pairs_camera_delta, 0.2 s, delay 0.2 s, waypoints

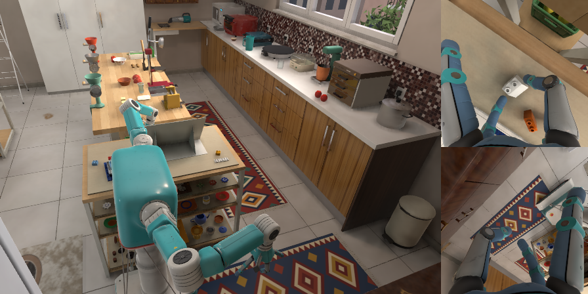R 146 442 1092, -3 83 56, -41 -52 75, 18, tips 0 -16 123, 95 0 110, 0 16 123, -96 0 108. L -529 -67 2146, -25 82 52, -14 -56 81, 43, tips 0 28 123, 96 0 108, 0 -28 123, -96 0 109. Base. Camera 1202, 4 -83 -56

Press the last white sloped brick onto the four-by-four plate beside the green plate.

R: position x=+0 y=+0 z=+0 rotation rx=+0.1 ry=+0.0 rz=-0.1 grip=+1 thumb thumb_x=+0 thumb_y=-1 thumb_z=-1 index index_x=+2 index_y=+0 index_z=-2 middle middle_x=+0 middle_y=-1 middle_z=-1 ring ring_x=+0 ring_y=+0 ring_z=+0 | L: position x=+0 y=+1 z=+1 rotation rx=+0.3 ry=-0.4 rz=-0.4 thumb thumb_x=+0 thumb_y=+0 thumb_z=+0 index index_x=+0 index_y=+0 index_z=+1 middle middle_x=+0 middle_y=+0 middle_z=+0 ring ring_x=-1 ring_y=+0 ring_z=+0 | base forward=+0 left=+0 turn_left=+0.0
